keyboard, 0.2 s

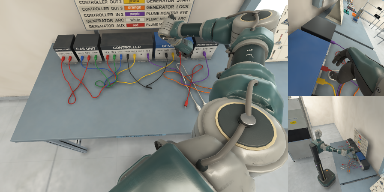R 221 555 595, 6 98 21, 100 -4 -9, 24, tips 15 27 124, 24 67 125, 6 66 125, -10 41 63, -21 39 58. Base. Head -37 60. Camera 1439, 0 87 49, 100 0 0

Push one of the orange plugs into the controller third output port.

> d12 r13 s24 e7 x1 ring 0 0 1 little 0 0 1
